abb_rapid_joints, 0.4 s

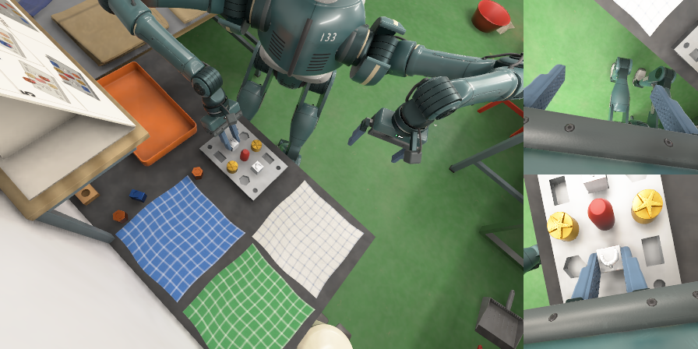R joints 107 52 -113 129 -95 46 12, 388 -91 47, 21 46 -86, 91 -40 0, 27. L joints 150 58 -123 114 -56 97 -131, 356 270 237, 0 0 -100, 0 -100 0, 110. Torso joints 254. Base. Camera 769 12 800, -39 2 -92, -33 93 16
T_ROB_R: MoveAbsJ [106.5,51.9,-113.5,128.9,-94.7,45.9,11.7], vmax, fine, tool0;
T_ROB_R: g_MoveTo 26.9;
T_ROB_L: MoveAbsJ [149.6,58.0,-123.1,114.0,-56.0,97.0,-130.9], vmax, fine, tool0;
T_ROB_L: g_MoveTo 110.0;
Set_torso [253.9];
Set_base [0.0,0.0,0.0];

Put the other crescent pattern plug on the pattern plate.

T_ROB_R: MoveAbsJ [106.4,51.5,-113.6,128.6,-94.7,46.1,11.7], vmax, fine, tool0;
T_ROB_R: g_MoveTo 41.9;
